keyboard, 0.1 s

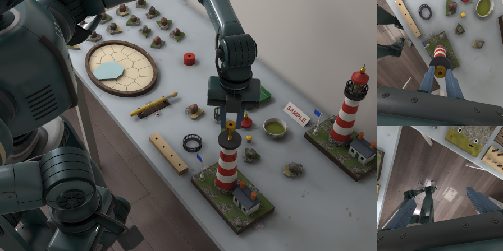R -151 674 344, 0 100 0, -26 0 -97, 110. L 93 790 741, 0 100 1, 100 0 -9, 24. Base. Camera 1850, 0 73 68, 100 1 0

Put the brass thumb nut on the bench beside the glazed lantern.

L> d1 f6 w19 e1 x9
